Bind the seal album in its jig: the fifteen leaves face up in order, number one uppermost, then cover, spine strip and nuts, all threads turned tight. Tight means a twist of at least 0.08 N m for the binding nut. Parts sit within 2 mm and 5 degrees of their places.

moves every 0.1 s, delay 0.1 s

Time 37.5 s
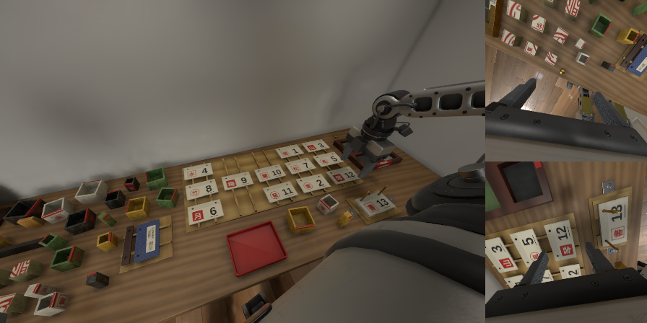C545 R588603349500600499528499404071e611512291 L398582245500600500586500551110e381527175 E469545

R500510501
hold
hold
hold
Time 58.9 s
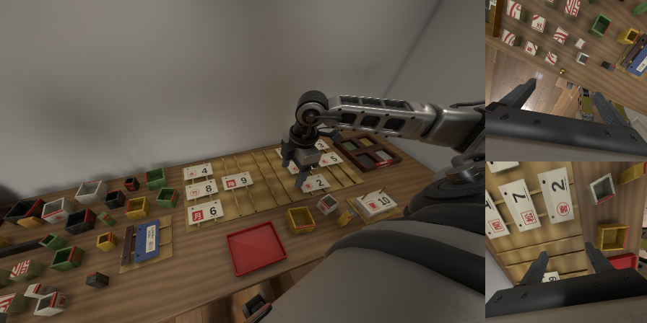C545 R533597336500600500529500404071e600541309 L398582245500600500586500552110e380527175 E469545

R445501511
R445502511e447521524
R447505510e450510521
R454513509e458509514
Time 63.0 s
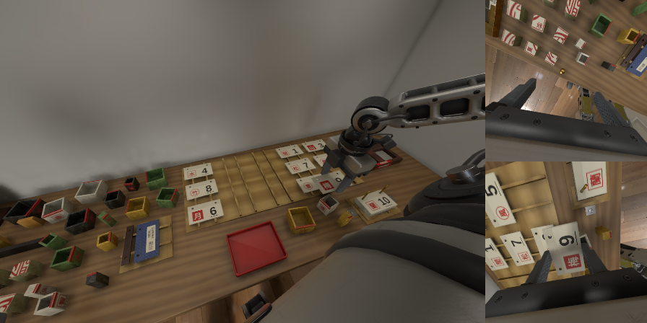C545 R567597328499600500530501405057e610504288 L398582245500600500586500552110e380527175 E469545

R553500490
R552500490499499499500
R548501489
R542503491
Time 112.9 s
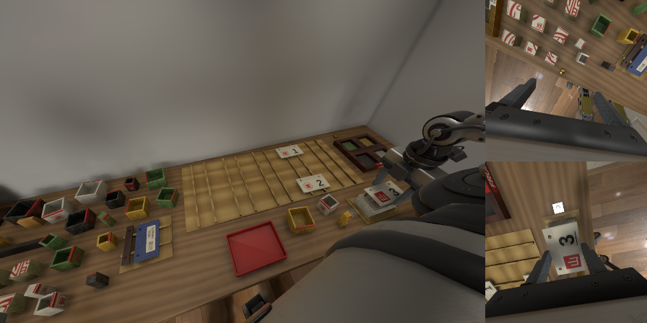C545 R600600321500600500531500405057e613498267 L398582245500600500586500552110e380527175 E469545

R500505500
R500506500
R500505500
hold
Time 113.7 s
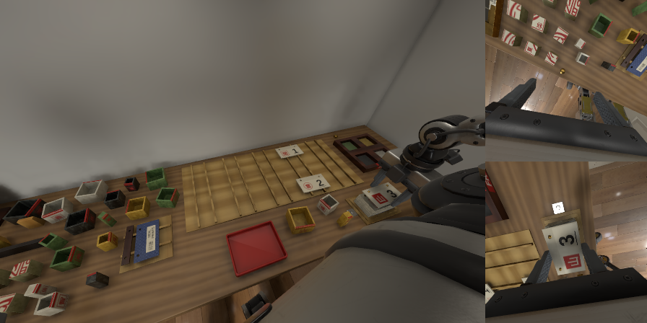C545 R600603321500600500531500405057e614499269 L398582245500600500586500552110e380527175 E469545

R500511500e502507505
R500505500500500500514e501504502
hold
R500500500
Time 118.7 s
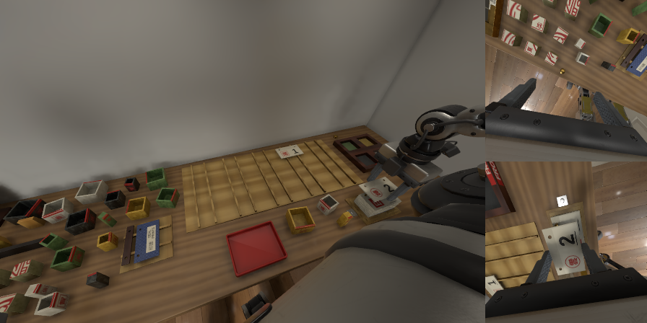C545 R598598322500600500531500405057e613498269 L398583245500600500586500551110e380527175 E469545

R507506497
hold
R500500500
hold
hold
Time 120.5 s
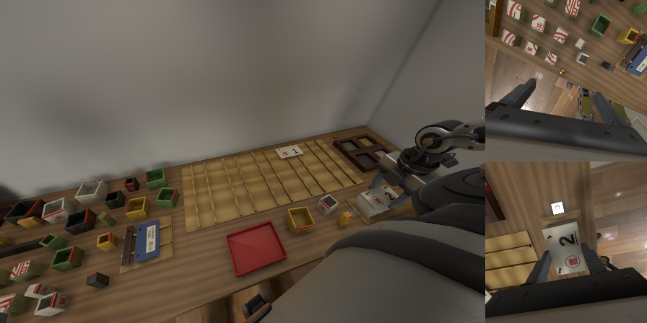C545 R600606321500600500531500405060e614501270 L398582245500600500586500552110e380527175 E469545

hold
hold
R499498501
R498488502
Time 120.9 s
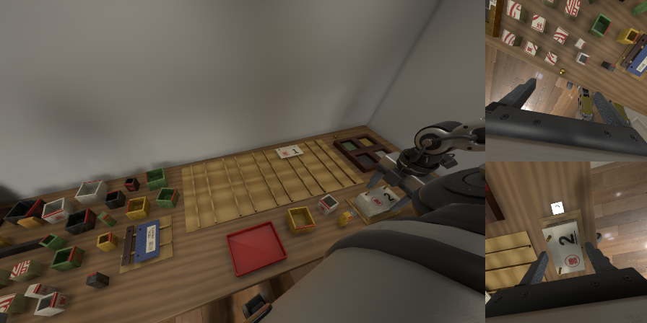C545 R600606321500600500531500405071e614501271 L398583245500600500586500552110e380527175 E469545

R495478506
R482479519
R470486533
R463494541
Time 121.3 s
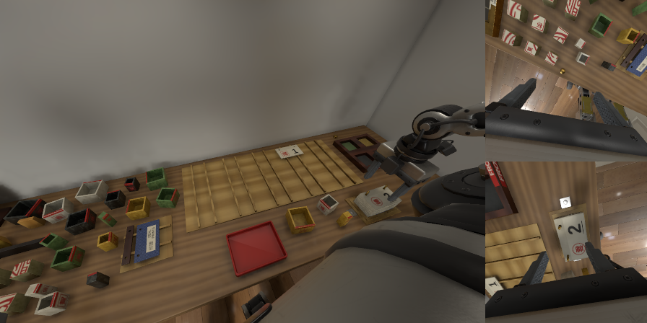C545 R595598327500600500532500405071e614500270 L398583245500600500586500552110e380527176 E469545

R462499542
R462500542
R462500542
R462500542500501500500
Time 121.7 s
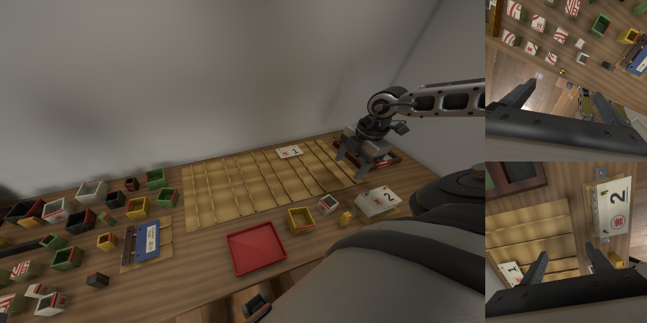C545 R579597345500600500531500405071e613510286 L398582245500600500586500551110e380527175 E469545

R463500542
R463500542
R462501543
R461502542e465537537
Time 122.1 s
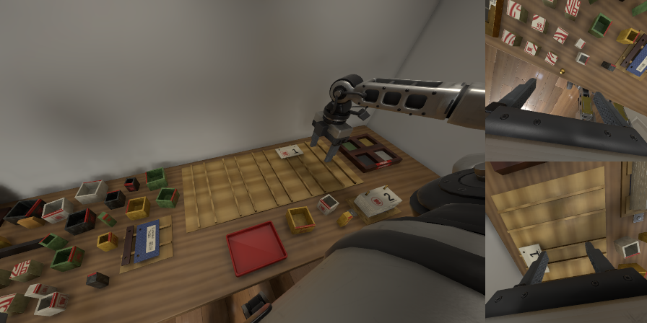C545 R563597363500600499530499405071e606528303 L398582245500600500586500551110e380527175 E469545

R462505541
R468513536501500500500
R475522528
R486523516
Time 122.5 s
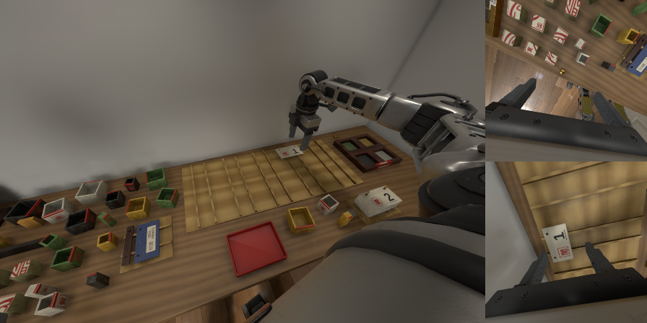C545 R549601379500600499530499405071e590542318 L398583245500600500586500552110e381527175 E469545

R495520506
R500512501
hold
hold
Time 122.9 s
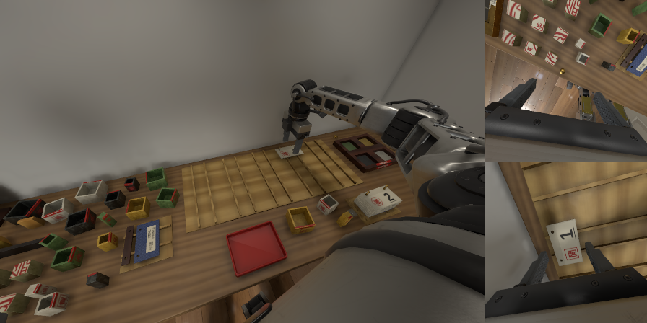C545 R546608382500600500530500405071e584547321 L398583245500600500586500552110e380527175 E469545

hold
R501510499
R501518500
R500518500
R500512500
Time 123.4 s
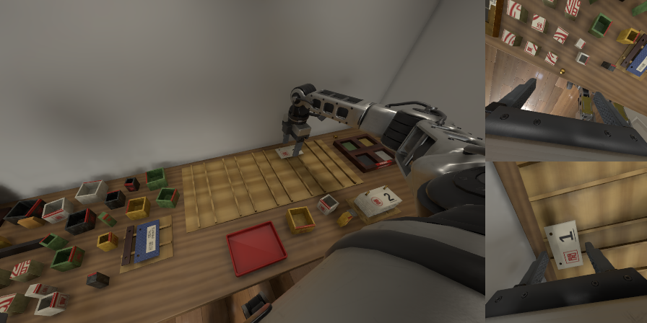C545 R546612382500600500530500405071e583548321 L398583245500600500586500552110e380527175 E469545

R500506500
hold
hold
R500499500500500500483
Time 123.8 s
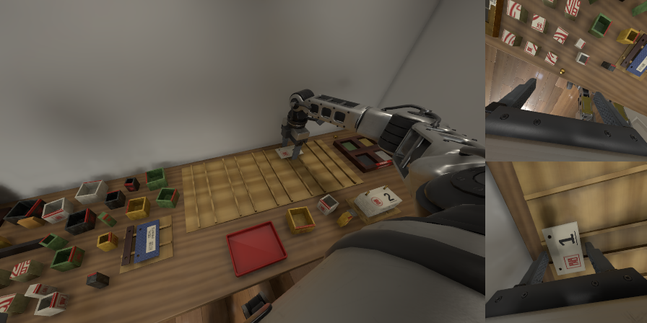C545 R546615382500600500530500405071e583549321 L398583245500600500586500552110e380527175 E469545

hold
hold
hold
R500498500
R500487500
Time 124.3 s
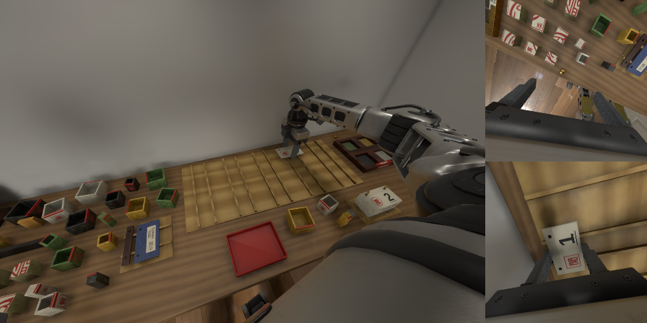C545 R546615382500600500530500405057e583549321 L398583245500600500586500552110e380527175 E469545

R502474499
R508463491
R516460481
R527471470
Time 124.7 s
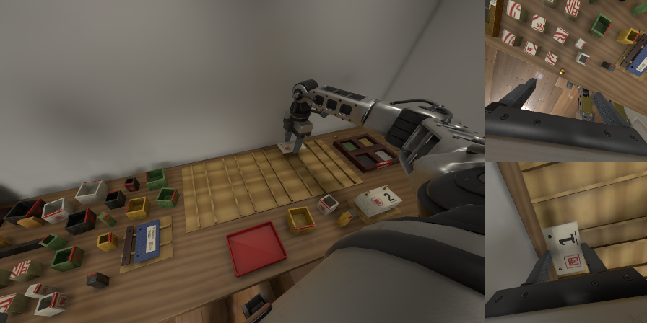C545 R548605380500600500530500405057e586545320 L398583245500600500586500552110e381527175 E469545

R534488462
R538498458
R539500456
R539500456
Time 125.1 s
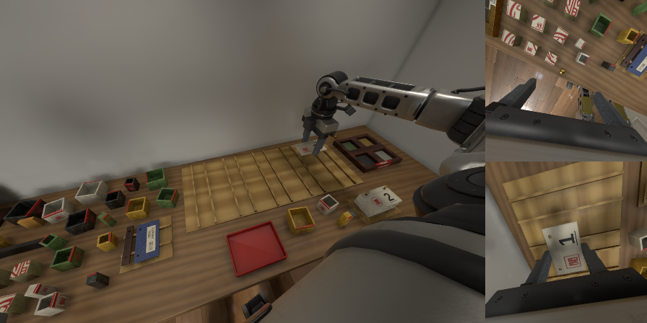C545 R561597366500600500530500405057e602533307 L398583245500600500586500552110e380527175 E469545

R538500457500499500500e521457460
R538500457
R538500457
R539500457
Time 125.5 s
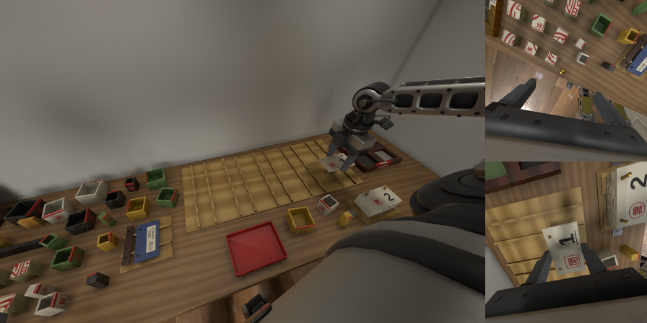C545 R577597347500600501531501405057e612514290 L398583245500600500586500552110e380527175 E469545

R539500458
R536501460
R532503464
R523506474
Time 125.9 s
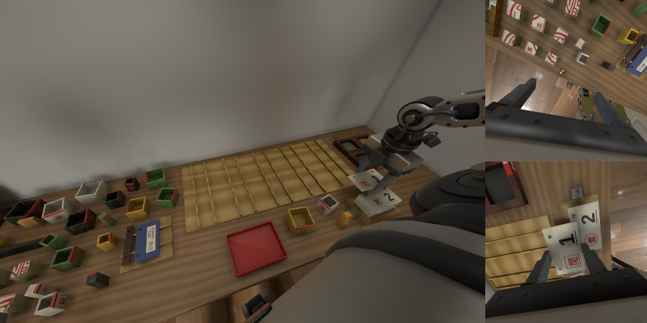C545 R593598329500600501531501405057e613500274 L398583245500600500586500552110e380527175 E469545

R514508485
R507506494
R503502498499500500500
hold
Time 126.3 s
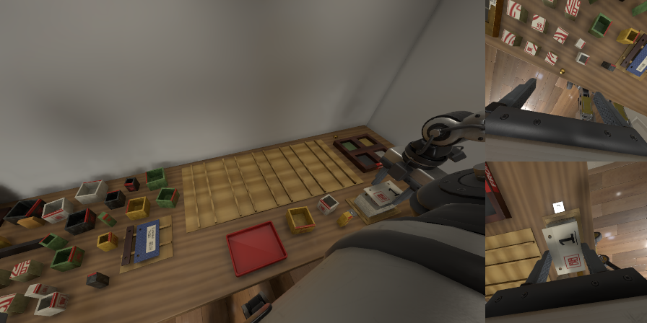C545 R600600321500600501531500405057e613497269 L398582245500600500586500551110e380527175 E469545

hold
R499501501
R500503500
R500505500
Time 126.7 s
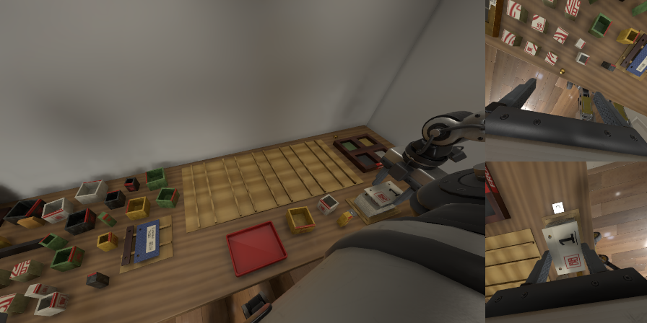C545 R600600321500600500531500405057e613497269 L398583245500600500586500552110e380527175 E469545

R500506500e502505501
R500505500
hold
hold
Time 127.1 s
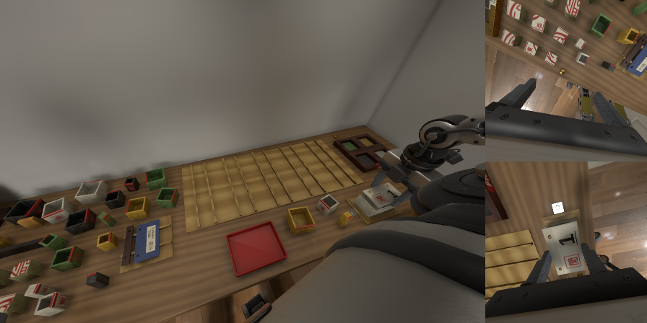C545 R600602321500600500531500405057e613499270 L398582245500600500586500552110e380527175 E469545

hold
R500503500
R500507500
R500507500
R500504500500500500514
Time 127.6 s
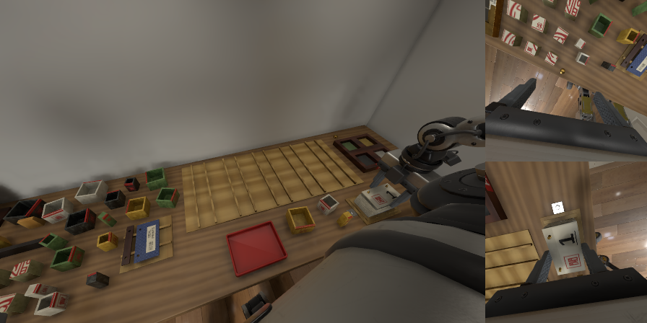C545 R600604321500600500531500405057e613499271 L398582245500600500586500552110e380527175 E469545

hold
hold
hold
R499498500
R496489500
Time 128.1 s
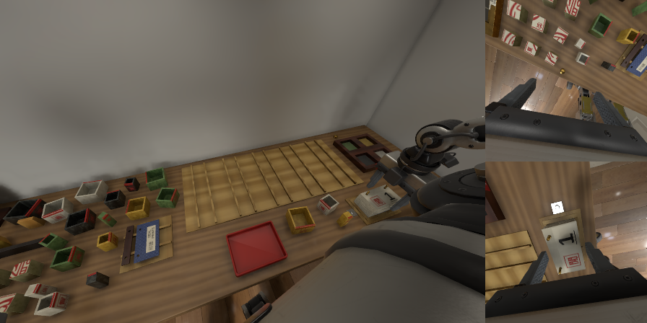C545 R600605321500600500531500405071e614500271 L398582245500600500586500552110e380527175 E469545

R490479499
R473480497
R454488496
R445496495
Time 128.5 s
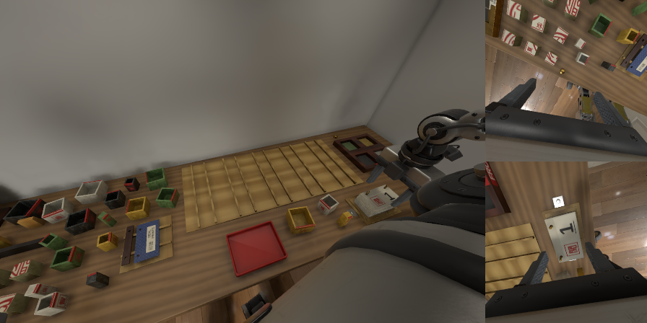C545 R595598321500600500531500405071e613497269 L398582245500600500586500552110e380527175 E469545

R443499495500500500539e501511520
R443500495e503519524
R443500495
R444500494
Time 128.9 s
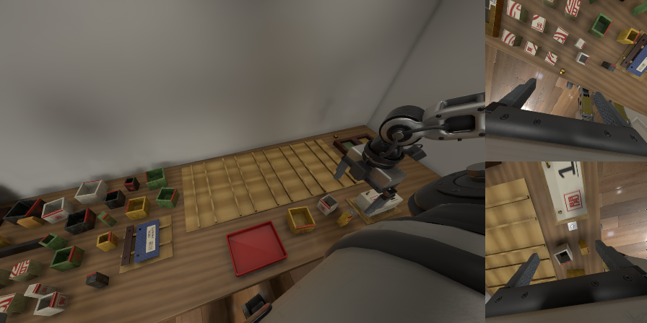C545 R571597319501600500532500405110e613501277 L398582245500600500586500552110e380527175 E469545

R444501493
R444501493
R443500494
R443500493
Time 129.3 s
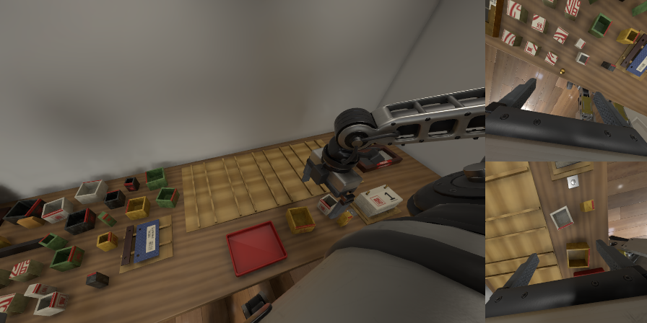C545 R547597316500600500532500405110e611517294 L398582245500600500586500551110e380527175 E469545

R443500492
R444500492e451557541
R444500491
R443500490
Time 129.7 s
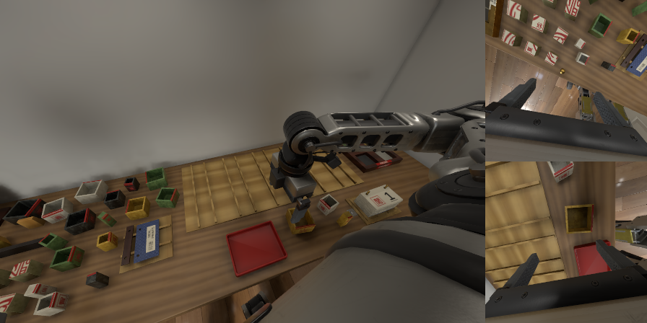C545 R523597313500600500531500405110e595544313 L398582245500600500586500552110e380527175 E469545

R443501489
R443500489e435515523
R444500488e438496523
R444500489e439488519
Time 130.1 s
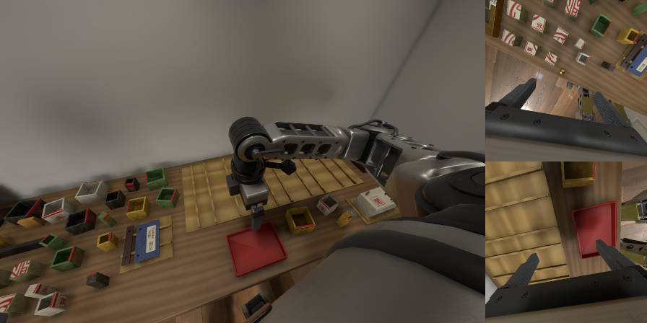C545 R499597309501600500531500405110e567557325 L398583245500600500586500552110e380527175 E469545

R444500488e440493510
R444500488e441493504
R445500487e443491499
R445500487e445493494
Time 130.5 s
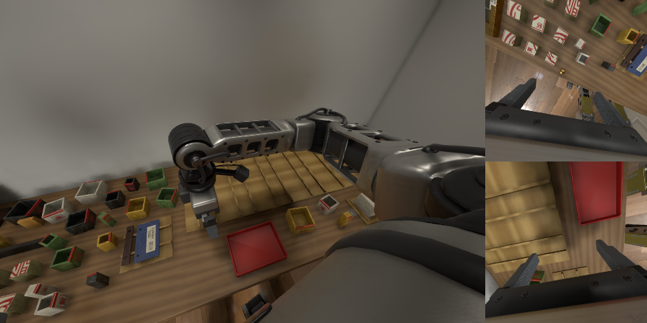C545 R475597304501600500531500405110e541553330 L398582245500600500586500552110e380527175 E469545

R444500487
R445502487
R446504488
R453513489
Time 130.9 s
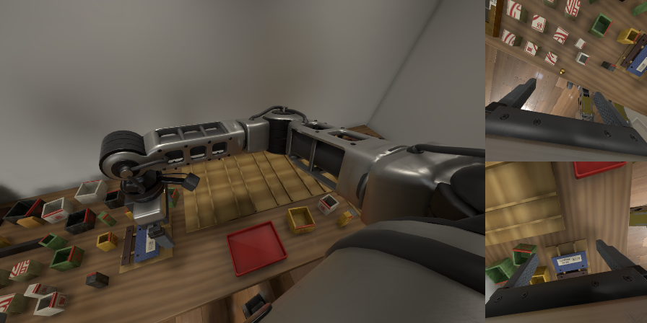C545 R451597298501600500531500405110e517551325 L398582245500600500586500552110e380527175 E469545

R463521491
R479523495
R493520499
R500513501
